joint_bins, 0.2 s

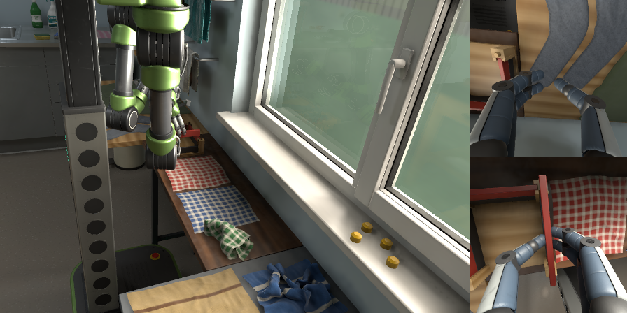R joints -72 4 113 -5 -80 155, 275 187 120, 32 -14 -94, -3 -99 14, 3, tips 0 -11 144, 12 10 146, -12 10 146. L joints 53 -19 140 -23 -87 -149, 217 471 143, 0 0 -100, 0 100 0, 16, tips 0 17 146, 12 -15 146, -12 -15 146. Torso joints 629. Base. Camera -176 -1207 822, 41 78 -48, 91 -41 10

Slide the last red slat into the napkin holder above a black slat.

128 128 128 128 129 127 0 128 128 128 128 128 128 128 128 128 128 128 128 128 128 128 32 128 128 128 128 128 128 128 128 128 128 128 128 128
